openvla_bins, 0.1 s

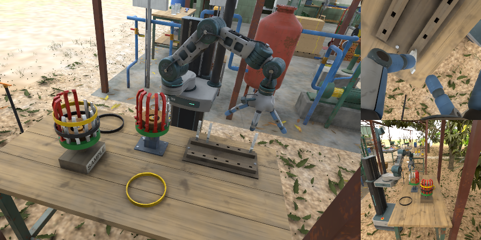R 321 21 977, -11 82 56, 40 -48 78, 30, tips 0 -24 157, 123 0 138, 0 24 157, -124 0 138. Base. Camera 714, 10 -82 -56

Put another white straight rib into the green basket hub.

134 133 129 129 119 122 47 128 128 128 128 128 128 128 128 128 128 128 128 128 128 128
